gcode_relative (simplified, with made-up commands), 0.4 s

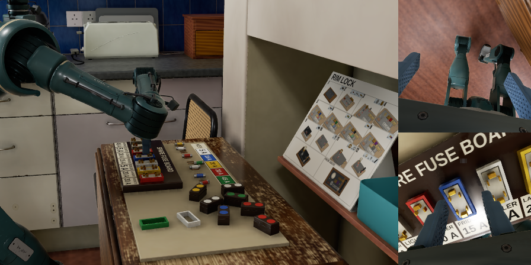R 403 -277 824, 0 0 -100, -79 -61 0, 44. L 311 167 1076, 0 0 -100, 0 -100 0, 110. Base. Camera -701 -1288 1294, 77 57 -27, 60 -80 1

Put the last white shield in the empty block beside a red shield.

T1 G91 G1 X-52.0 Y-77.3 Z0.1 A0.4 B0.1 C-15.4 S44.5
